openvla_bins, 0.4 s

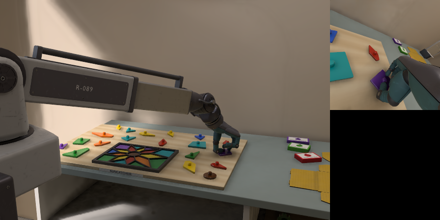R 221 156 1328, 1 97 25, 90 -12 42, 6, tips 17 30 104, 18 66 104, 7 36 87, -9 31 78, -18 32 70. Base. Camera 489, 0 -97 -24

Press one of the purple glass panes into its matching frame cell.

127 125 128 127 127 128 1 128 130 128 128 124 127 128 128 128 128 128 128 128 128 128 128 128 128
